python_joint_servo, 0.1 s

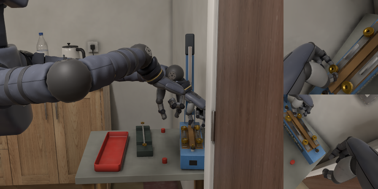R joints 103 45 -96 102 -108 66 -128, 597 -155 201, 0 1 -100, 98 20 0, 15, tips 15 26 124, 15 68 125, 7 43 74, -10 41 66, -21 39 60. L joints 81 9 -76 40 74 -56 1, 751 55 81, -3 2 -100, -87 50 4, 8, tips 15 -31 124, 16 -63 125, 6 -44 66, -9 -41 58, -21 -41 53. Torso joints 679. Base. Camera 375 -1163 525, 13 96 -24, 99 -14 -2
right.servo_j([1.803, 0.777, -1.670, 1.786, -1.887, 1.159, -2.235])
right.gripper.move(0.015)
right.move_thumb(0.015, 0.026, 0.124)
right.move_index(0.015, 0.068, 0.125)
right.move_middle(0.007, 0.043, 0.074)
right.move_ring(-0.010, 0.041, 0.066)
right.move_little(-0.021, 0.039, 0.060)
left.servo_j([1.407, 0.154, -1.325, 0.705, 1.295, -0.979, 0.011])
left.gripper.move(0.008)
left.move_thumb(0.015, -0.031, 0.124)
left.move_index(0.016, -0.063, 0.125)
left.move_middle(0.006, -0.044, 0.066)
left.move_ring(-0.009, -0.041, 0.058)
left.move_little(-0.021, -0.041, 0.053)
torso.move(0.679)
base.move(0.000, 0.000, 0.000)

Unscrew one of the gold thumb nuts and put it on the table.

right.servo_j([1.803, 0.779, -1.671, 1.788, -1.888, 1.159, -2.234])
right.move_ring(-0.010, 0.041, 0.065)
right.move_little(-0.021, 0.039, 0.059)
left.servo_j([1.406, 0.155, -1.350, 0.805, 1.045, -1.046, 0.495])
left.gripper.move(0.000)
left.move_thumb(0.016, -0.045, 0.120)
left.move_index(0.018, -0.049, 0.121)
left.move_middle(0.006, -0.044, 0.063)
left.move_ring(-0.010, -0.042, 0.056)
left.move_little(-0.021, -0.041, 0.051)
